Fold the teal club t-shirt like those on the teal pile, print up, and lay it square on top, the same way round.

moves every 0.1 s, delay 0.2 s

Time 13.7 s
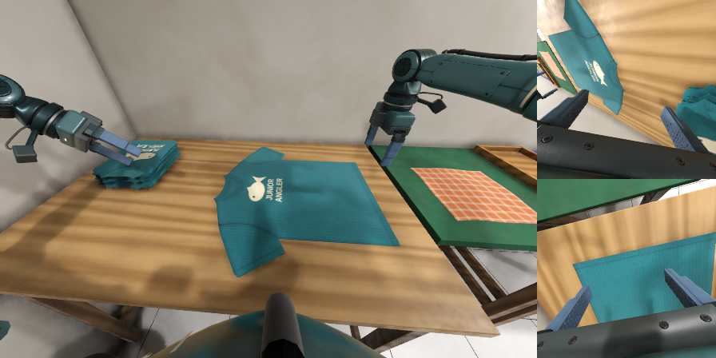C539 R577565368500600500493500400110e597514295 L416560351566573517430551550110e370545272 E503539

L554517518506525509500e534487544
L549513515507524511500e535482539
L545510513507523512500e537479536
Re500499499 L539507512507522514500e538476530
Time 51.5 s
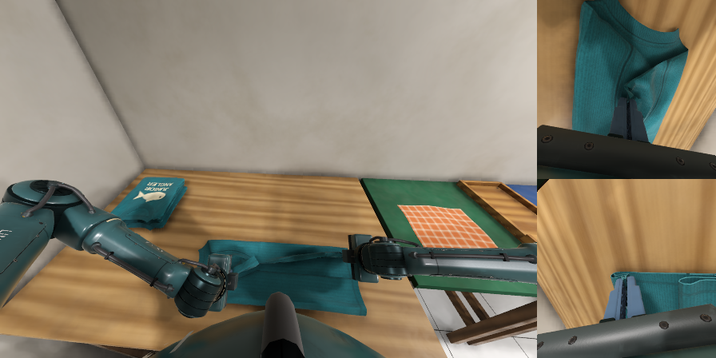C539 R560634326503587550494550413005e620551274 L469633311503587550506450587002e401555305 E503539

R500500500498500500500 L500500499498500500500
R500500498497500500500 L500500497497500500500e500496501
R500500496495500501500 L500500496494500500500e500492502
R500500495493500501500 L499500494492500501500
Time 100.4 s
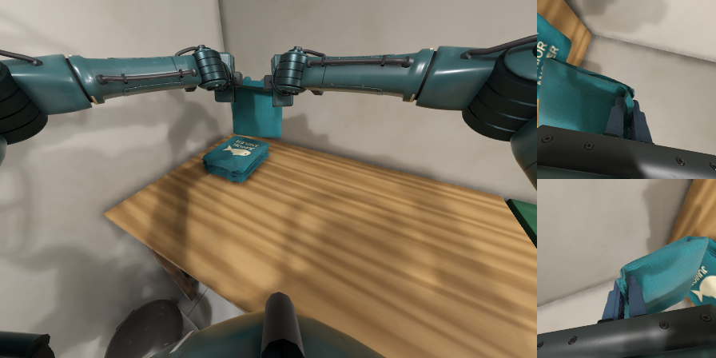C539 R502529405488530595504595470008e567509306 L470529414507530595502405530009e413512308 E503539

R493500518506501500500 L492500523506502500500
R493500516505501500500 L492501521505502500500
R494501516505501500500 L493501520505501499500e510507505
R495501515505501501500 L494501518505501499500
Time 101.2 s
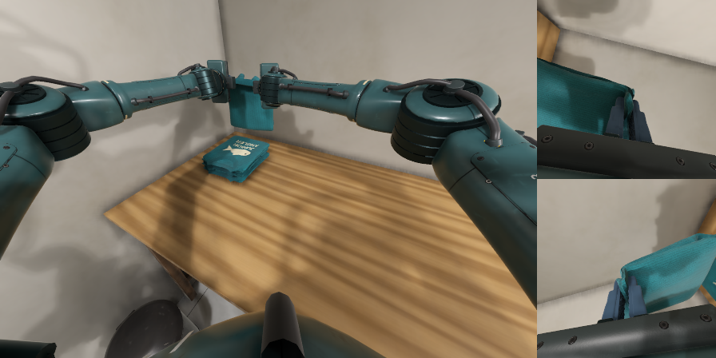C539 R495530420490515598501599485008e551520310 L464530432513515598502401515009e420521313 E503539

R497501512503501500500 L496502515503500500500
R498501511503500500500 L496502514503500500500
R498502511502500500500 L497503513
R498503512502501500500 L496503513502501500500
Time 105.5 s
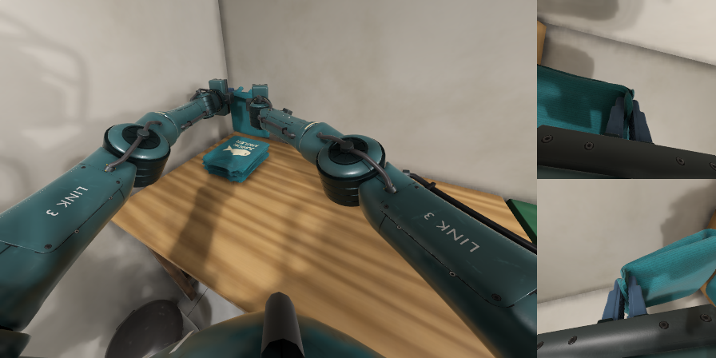C539 R490542428496505600500600495008e528536307 L462543446522506597502400505009e443537318 E503539

R501509497499501500500 L496512497499500500500e476501500
R501507496499502500500 L497506496499501500500e473503498
R501506496499502500500 L498502495
R499509494498503500500 L496508492498501501500
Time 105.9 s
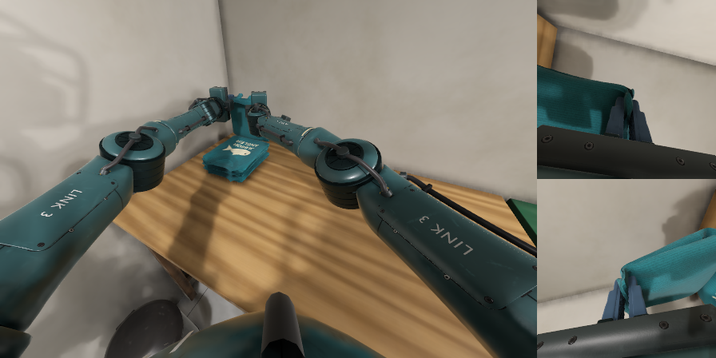C539 R489547427497505600500600495008e528538307 L461549446523507597501400506009e439540318 E503539

R497511489496505500500 L492510487497502501500
R494516485495505500500 L490513483497503501500
R494517484495504500500 L490515482496503501500e467516490
R494518484495503500500 L490517482496502501500e471515489
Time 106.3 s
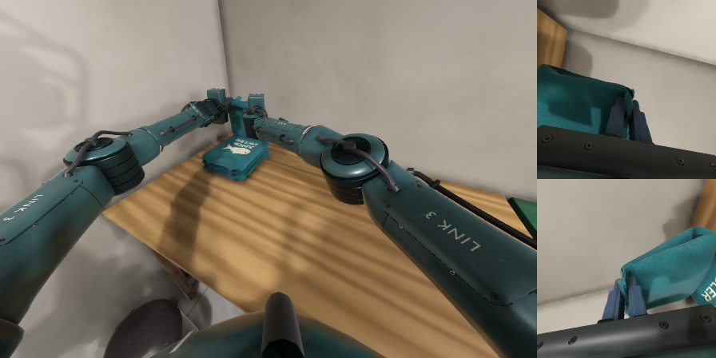C539 R488549424501509600500600491008e530536308 L460550442526510596502400509009e427542316 E503539

R493518484496502500500 L490517482496501502500
R492520484496502501500 L490518482496501502500
R493519483496502501500 L490518481496500501500
R492518483495502500500 L490517481496500501500
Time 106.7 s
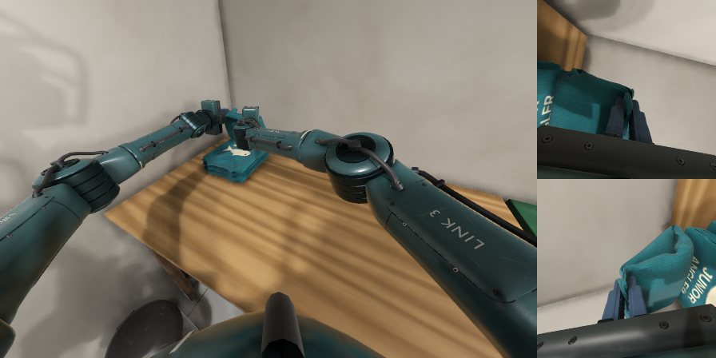C539 R485558417505515599500599485008e532536308 L456559434528516595504401515009e414550312 E503539

R492517484496501500500 L490517482496500501500
R492517484496501500500 L491516483497501501500
R494517485496501501500 L491515484497500502500
R494515486496501501500 L492514485497500502500
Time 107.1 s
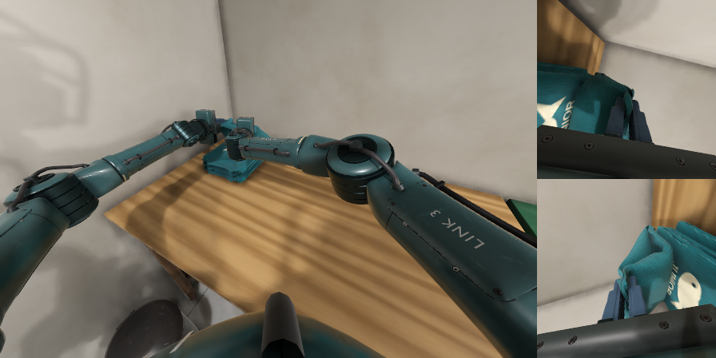C539 R482566411508521597498598479008e532537308 L452567427528522593506402521009e405554307 E503539

R494513488497501500500 L493512486497500501500
R494512488497501500500 L493511487497500501500
R494511489 L493510488498500501500
R496510490498501500500 L495509489498500501500
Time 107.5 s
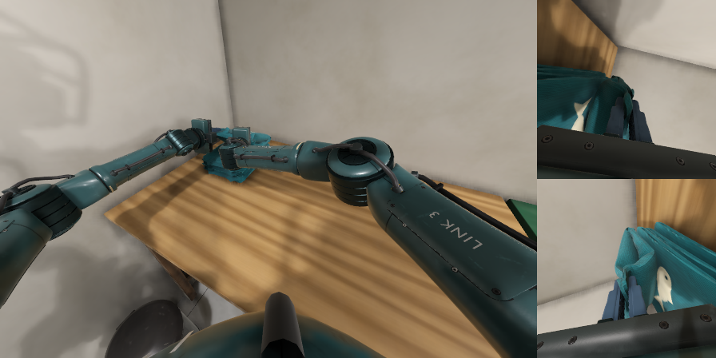C539 R479573405509526596498596474008e532538308 L449573420528526592508404525009e399556303 E503539

R496510491497500500500 L495509490498500501500
R496509491 L495507491498500501500
R496508492498501501500 L495507491
R496507493 L496507492498500500500
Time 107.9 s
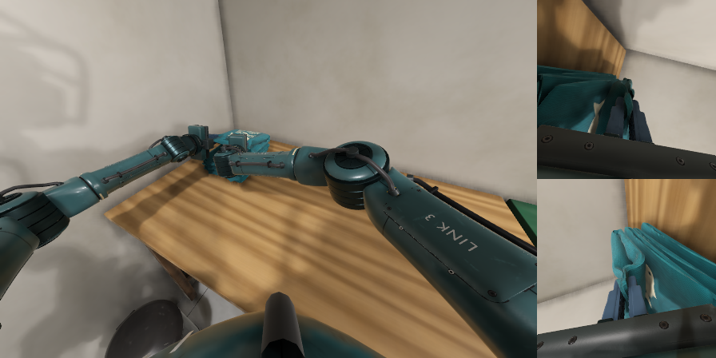C539 R477577400510530595497595470008e532539308 L447578416528530591509404528009e395558300 E503539

R496507493498500500500 L496506492
R497506493 L496505493499500501500
R498506494499500500500 L496505493499500501500
R498505495499501500500 L497506494
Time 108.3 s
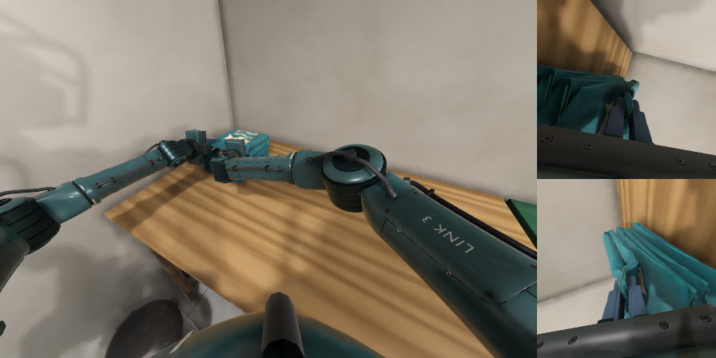C539 R475580397510532594497595468008e531541308 L445581412528532591509405531009e393559297 E503539

R497505494498500500500 L497506494498500500500
R497504496 L497503496
R499502498
L500500500
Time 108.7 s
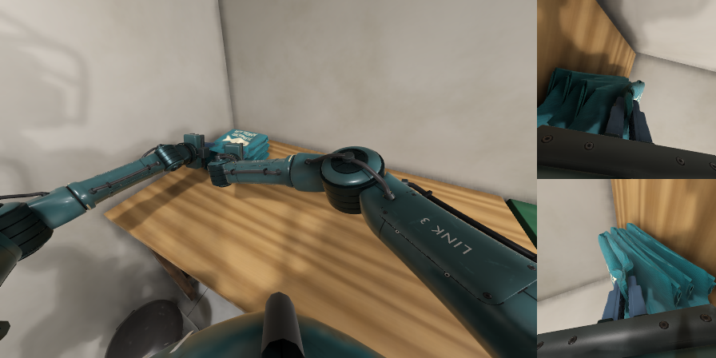C539 R474583395510533594497594467008e531541308 L443583410528533590510406532009e391559295 E503539

hold
hold
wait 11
R500500500500500500512 L500500500500499501511
hold
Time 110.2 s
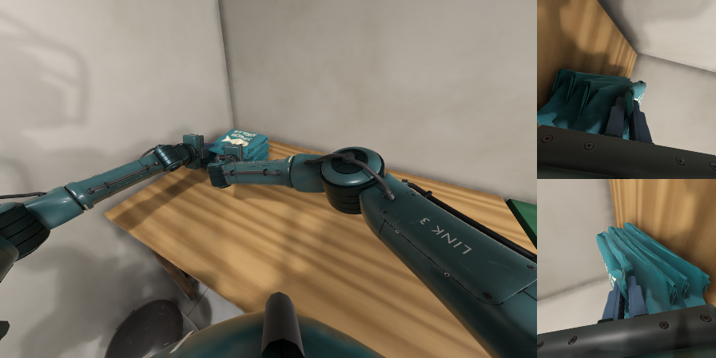C539 R474583395510534594497594466008e531541308 L443584409528534590510406533009e390559295 E503539

L500499500500500500500
R500499499
R500499500500500500508 L500500500500500500508
R500499500 L501500500
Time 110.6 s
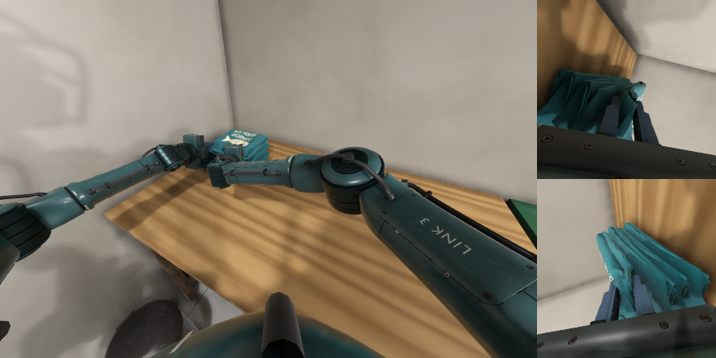C539 R474583395510534594497594466020e530542308 L443583409527534590510406533020e390559295 E503539

L501500500
R499500497 L500499498
R499500495 L498499495
R498500493 L497500493
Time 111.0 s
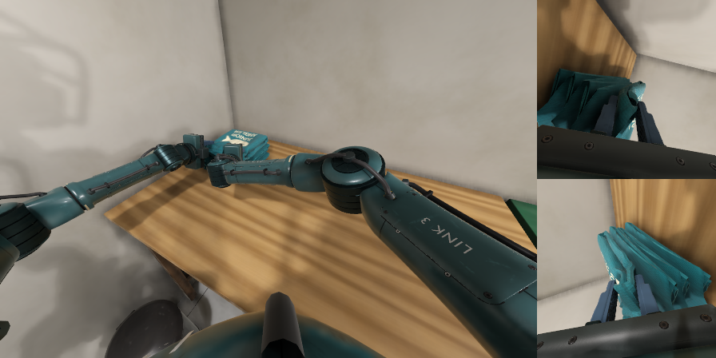C539 R474583395510534594497594466028e531541308 L443583409527534590510406533028e390559295 E503539

R497501492 L496501492
R497501491 L496501491
R497501489 L496501490
R497501488 L496500489
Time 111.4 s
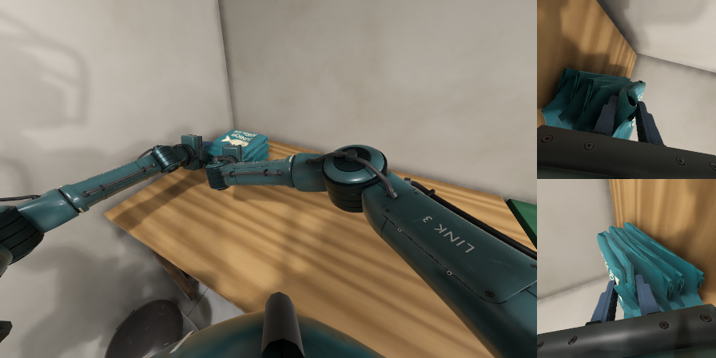C539 R473583392510534594497594467027e531541308 L442583407527534590510406532028e388559293 E503539

R496500486e501493500 L495500487
R495500485499500500500 L494500486
R495500484 L493500485
R495500483 L492500485
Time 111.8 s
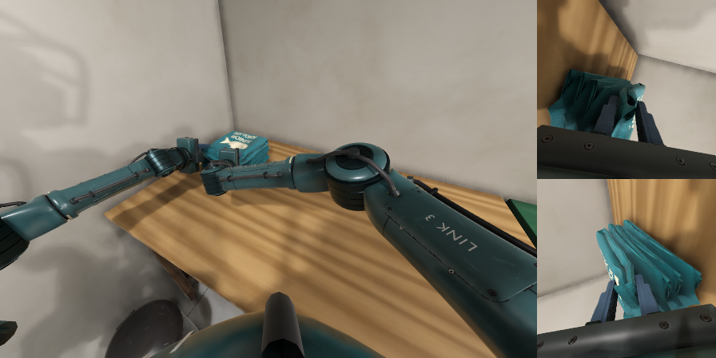C539 R472583387510534594497594467028e532539308 L440583402527534590510406533028e385560289 E503539

R496500482 L492500484
R496500481 L492499483
R497499481 L492499483
R498498481 L493498484
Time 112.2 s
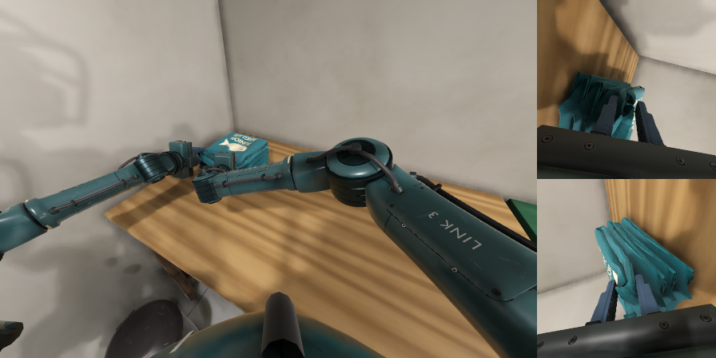C539 R469582380510534594497594466028e532538308 L437583395527534590510406533028e380559284 E503539

R499497482 L494497484
R501496482 L495496485
R503495482e504492501 L496495485
R504494484e505491501 L497494486
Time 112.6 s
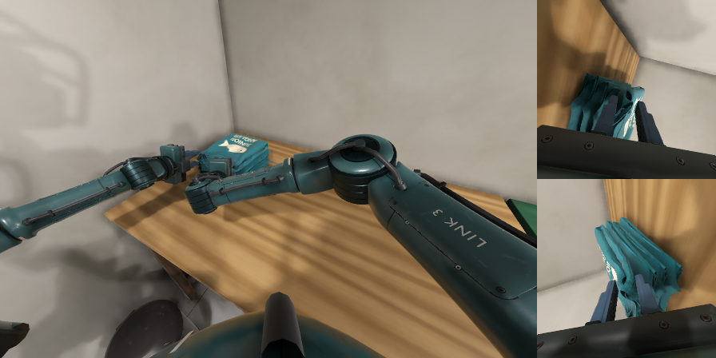C539 R469582372510534593497594466028e533537309 L434582388527534590510406533028e376558278 E503539

R505493486e504492501 L498493488
R504494487 L498495490
R504495488 L499496491
R502497493 L499497494
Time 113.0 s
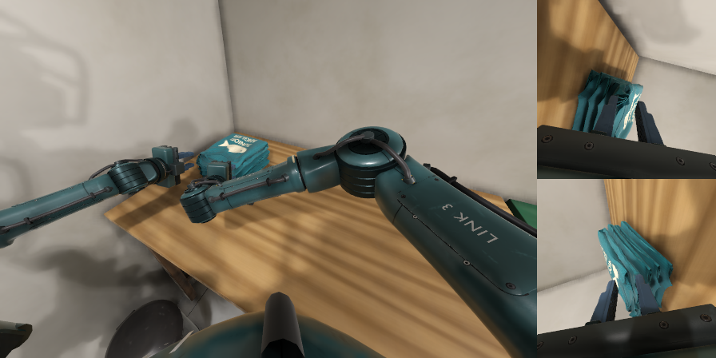C539 R470580365510534593497594466028e535534309 L433580382527534590510406533028e373555273 E503539

R501499498
hold
hold
R499500499497501501500 L500500500497501501500
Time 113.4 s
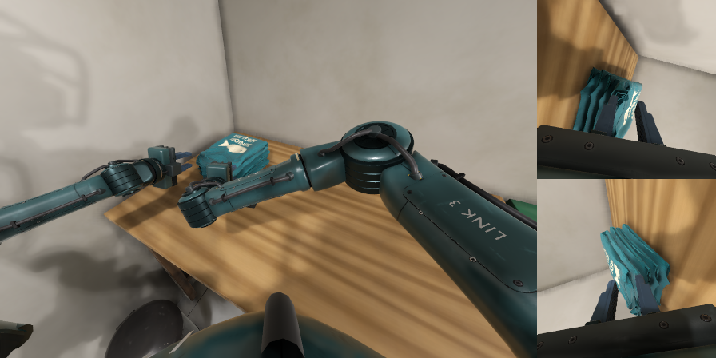C539 R471578362510534593497594466028e536532309 L432579380527534590510406533028e372554271 E503539

R498500498494501501500 L500500500494502502500
R498500498491502502500 L500499500492503503500
R498501498490503502500 L500500499491503504500
R497501498488503502500 L500499499489504505500
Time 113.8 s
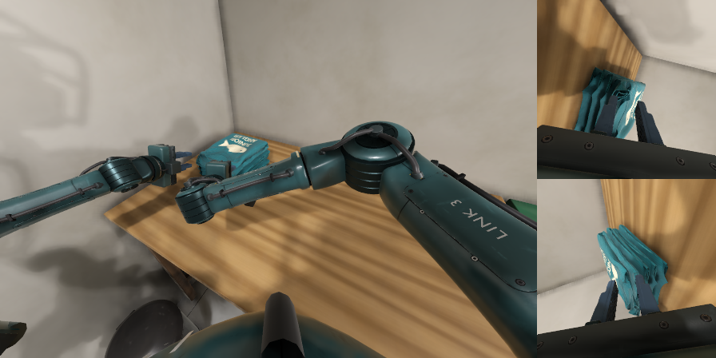C539 R471578361510538592496592462028e536532309 L432579380528538588512408536028e371553272 E503539

R495500497486503502500 L500500499486504506500
R495499496484503503500 L500499499485505506500
R495500495484503503500 L501500497484506506500
R496500496484503503500 L501499497485505506500
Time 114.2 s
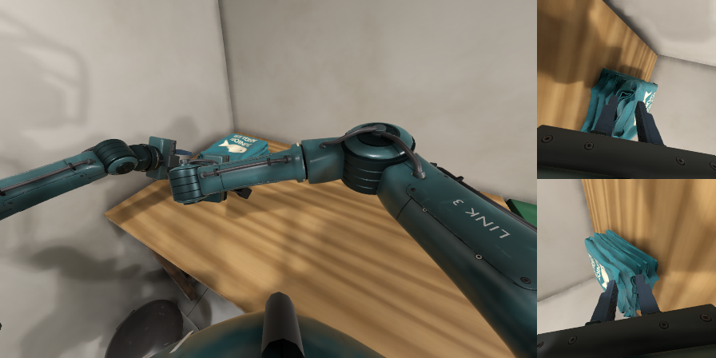C539 R469578360513556582490583445028e536532309 L432579379529556578521417552028e372548275 E503539

R496499496485504503500 L501499497486505506500
R496499496487503502500 L501499497487505505500
R496500496489502502500 L500499498489504504500
R498500497491502502500 L500500499491502503500
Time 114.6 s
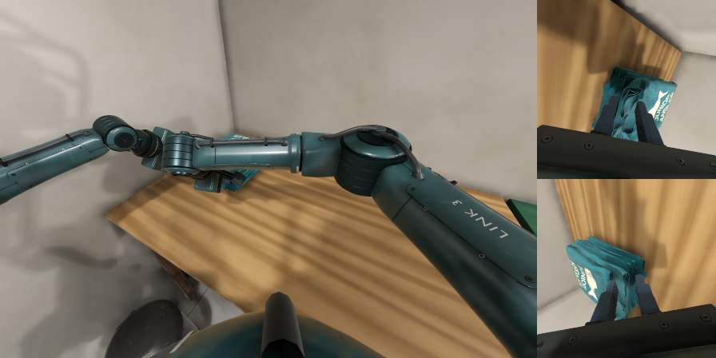C539 R467578358514574566483567428028e534533309 L432578378529574561533432566028e375545281 E503539

R498500498493502501500 L500499499493502503500
R499500499496501500500
hold
hold
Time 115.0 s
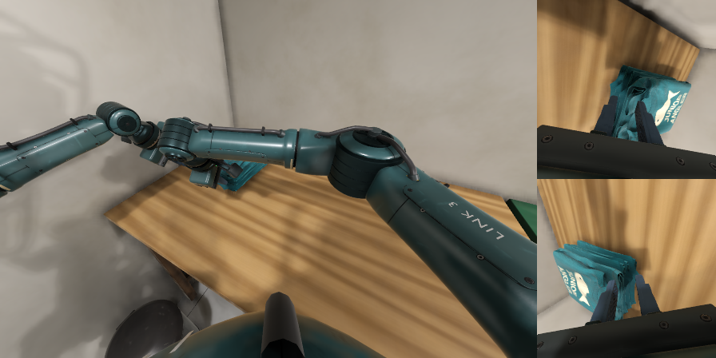C539 R466578357514582556481558421028e532533308 L432578378527582551538442572028e378543286 E503539

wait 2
R497502501501499500497 L499503499500500500497
R494504503502498500493e498498498 L500505499500500500493
R492507504502497500500 L500507499e499498499
R492507505502496500494 L500507499500500500494e498499497
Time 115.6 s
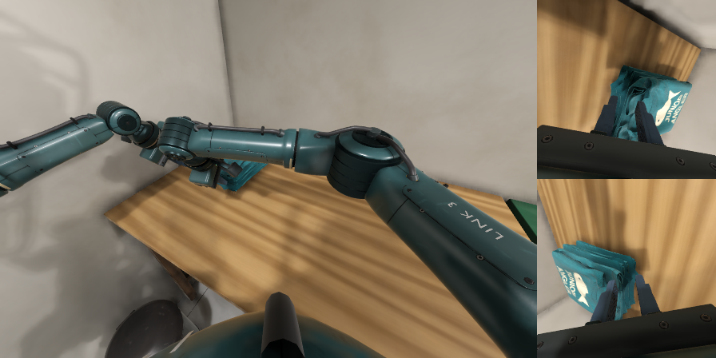C539 R466578357514582556481558421025e531534308 L432578377527582551538442572028e378543286 E503539

R491509504503495500500 L500508498e498500497
R491512505503495499485 L501513498501500499485
R492514505504494499500 L501513499
R494514504504494499500 L501515500
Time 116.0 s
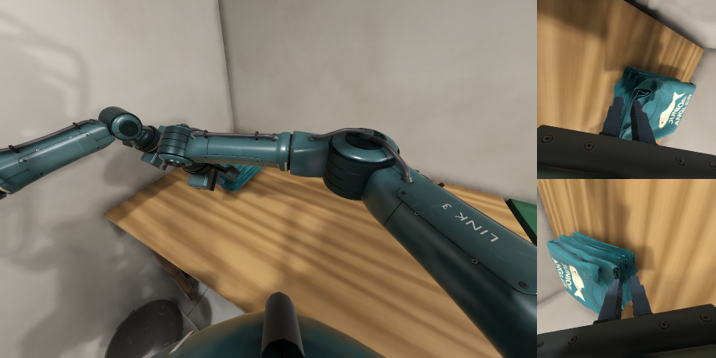C539 R463581359511580560485560422015e530534308 L432581377527582551538442572015e378543285 E503539

R497516502503496500500 L501517501501500500500
R500516502502498500500 L501517502
R501516502 L500516501501500499500
R501515502501500500500 L501515502502500499500
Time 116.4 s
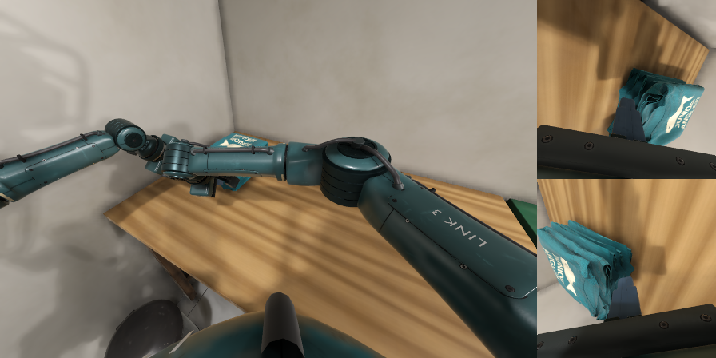C539 R460587361507576564492565424000e529537307 L433587377528581552538441571000e378545284 E503539

R501513502 L501514502
R502512502501500500500 L502512502
R502510502501500500500 L501511503
R501508502501500500500 L501509503501500500500
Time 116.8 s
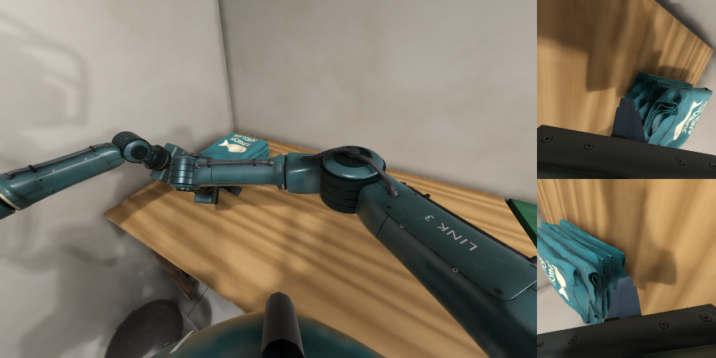C539 R460593362507575565492566425000e529541307 L433594377529579554537439570000e378548284 E503539

R502504504 L501505503
R502502505 L501501504
R503500507 L502500505
R502500507 L502499506
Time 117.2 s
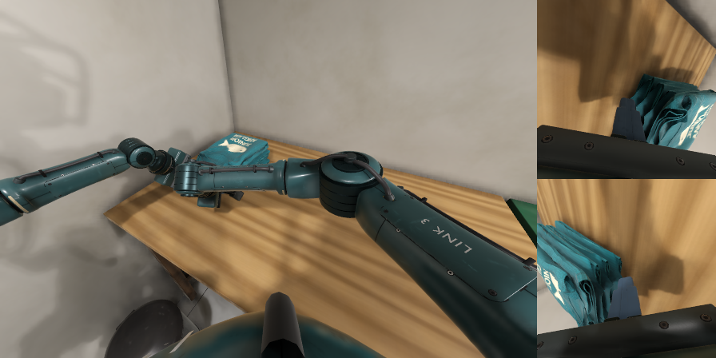C539 R461597363507574566492567426000e529543307 L434597379529579554537438569000e379549285 E503539

R502500506 L502500506
R502500506 L502500505
R503500506 L502500505
R503500506 L502500506
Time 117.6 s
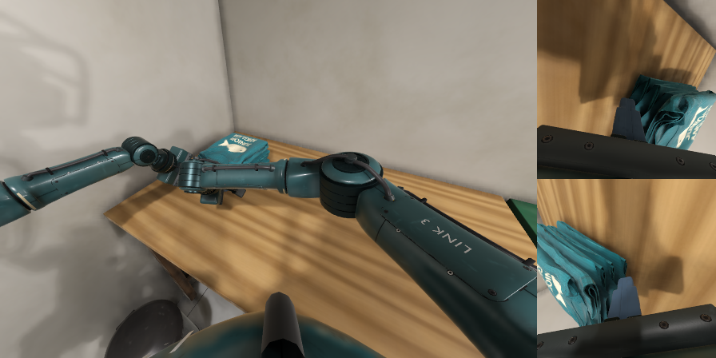C539 R462597365507575566492567426000e529543307 L434597381529579554537438569000e380550287 E503539

R503500506 L503500506
R502500507 L503500505
R502500507 L502500505
R502500506 L501500505
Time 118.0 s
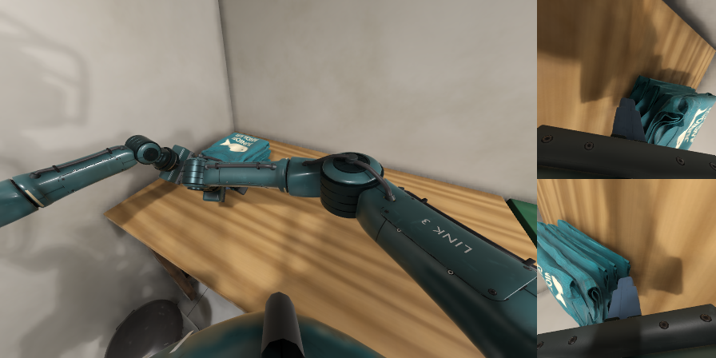C539 R463597368507575566492567426000e530543307 L435598383529579554537438569000e381550289 E503539

R503500506 L502500505
R503500507 L502500506
R503500507 L502500506
R502500506 L502500505
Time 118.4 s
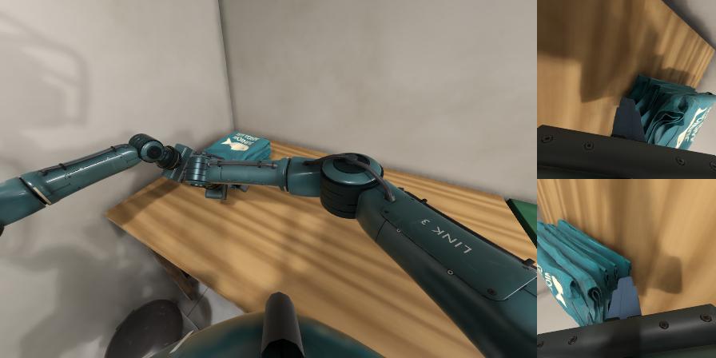C539 R464597370507575566492567426000e530543307 L436597385529579554537438569000e383550290 E503539

R501500504 L501500503
hold
hold
hold
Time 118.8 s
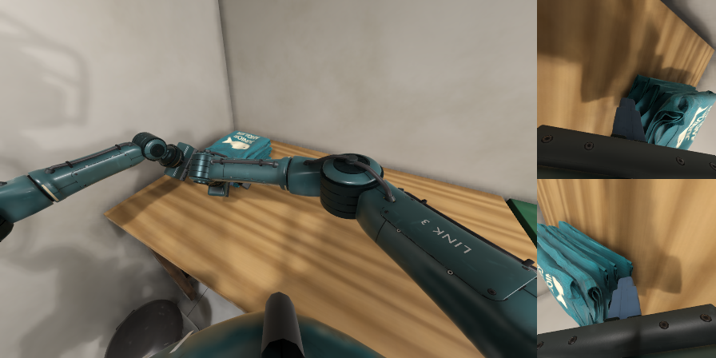C539 R465597373507575566492567426000e530544307 L437597387529579554537438569000e384551292 E503539

R501500502501500500500 L500500501
R502500504 L501500502
R503500506501499500500 L501500502
R502500506 L501500502
R502500506 L502500503
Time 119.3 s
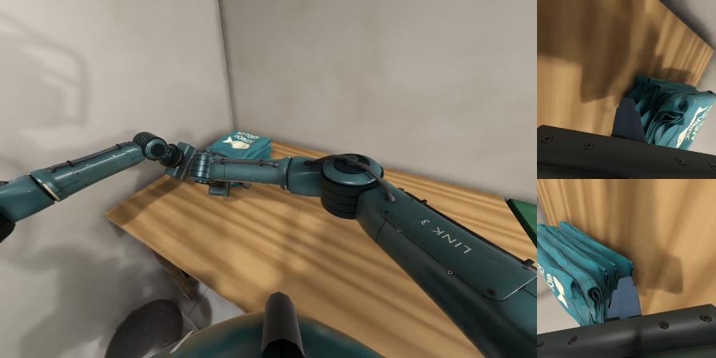C539 R465597374507574567492567426000e530544307 L437597388529579554537438569000e385551292 E503539

R502500505501499500500 L502500503
R502500505 L501500503
R502500506 L501500502
R502501506501499500500 L501500502
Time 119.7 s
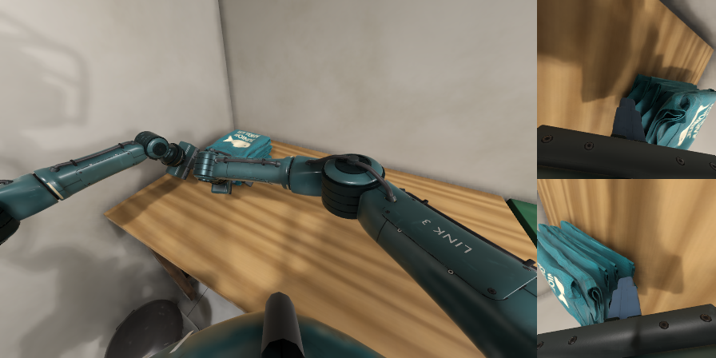C539 R466597376506573568494568427000e530544308 L437597389529579554537438569000e386551293 E503539

R502501505 L501500503
R502501505 L501500503
R503501506501500500500 L501501502
L501501501
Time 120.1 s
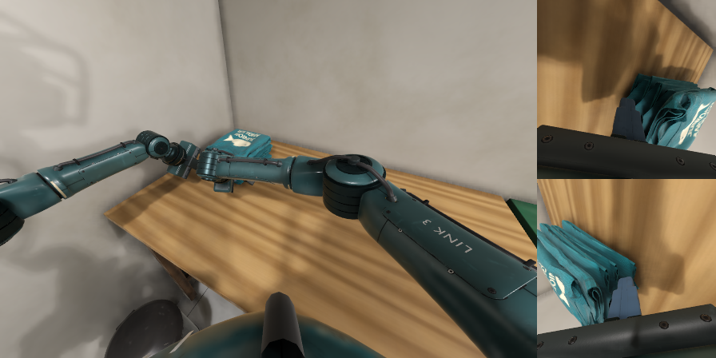C539 R467597378505573569494569428000e531544308 L438597390529579554537438569000e386551294 E503539

hold
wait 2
R499501498 L498500498
R497500494 L496500494
R496500491 L496499492
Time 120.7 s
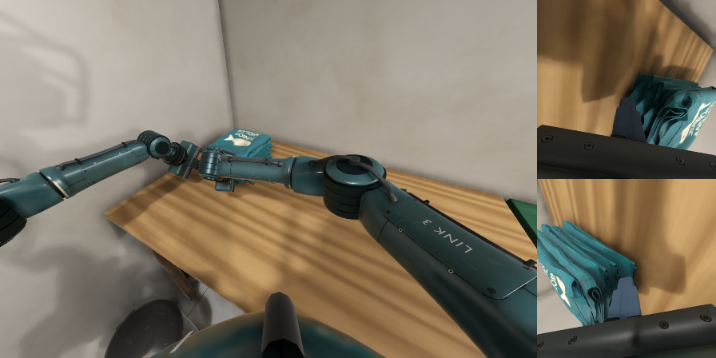C539 R467597379505572569494569428000e531544308 L438597390529579554537438569000e387551294 E503539

R496499490e498495501 L496499492
R497498490499500500500 L496499492e493495493
R497498489 L495498490
R498497487 L495496489
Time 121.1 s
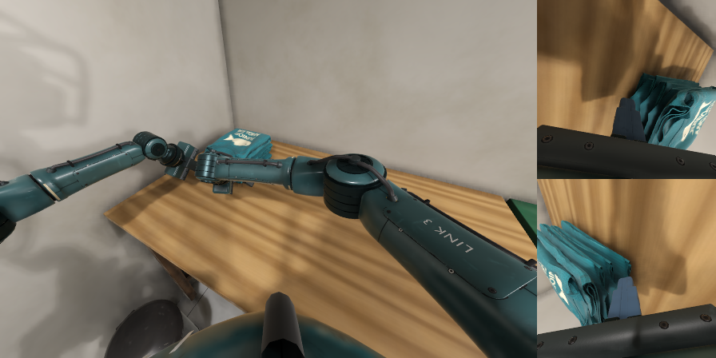C539 R467597377505572569494569428000e531544308 L437597388529579555537438569000e384551292 E503539

R499497486 L495497488
R500496485499500500500 L495496488
R502494483498500500514 L494495487500500500514
R505489480497499500500 L494490485499499500500
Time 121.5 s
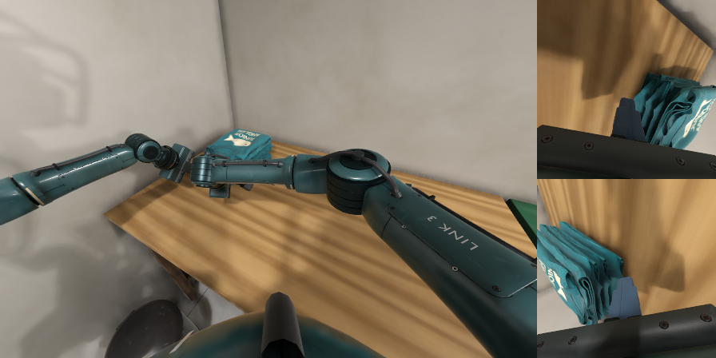C539 R465596371505572569494569428000e533542308 L435596383529579555537438569000e381549288 E503539

R509483477496499500527 L495484484498498500528
R515477472495499500500 L496476483
R521472470495499500523 L497471483499499501526
R526470470495500500500 L497468484499499501500
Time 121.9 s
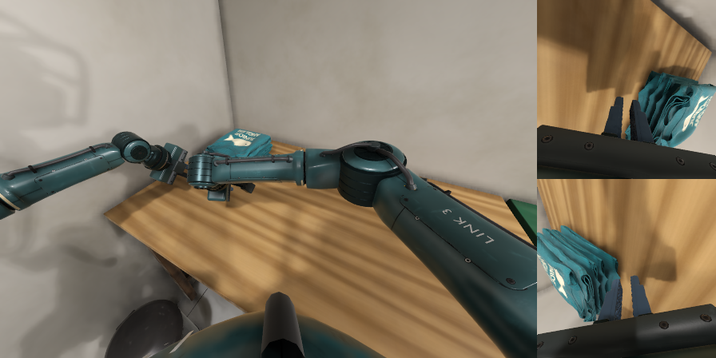C539 R468591362504575566495566425019e538539310 L432592377528579554536439571016e377547283 E503539

R530472473494500500520 L499469485498499501522
R532477477494499500500 L500472487498499500500
R535480481494499500518e537485498 L501474490499499500518
R537482484494499500500 L502476491e499491499
